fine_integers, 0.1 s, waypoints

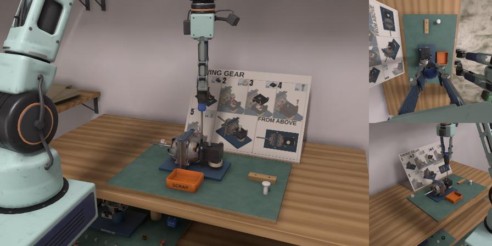R 506 -214 302, 2 -2 -100, -98 -20 -1, 31. Base. Camera -453 -464 533, 90 29 -34, 30 -95 0
50578,-21397,30199,24325,-19845,351,3064,0,0,0

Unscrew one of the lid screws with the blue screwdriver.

50413,-21289,30026,15806,-27048,327,148,10,-3,1
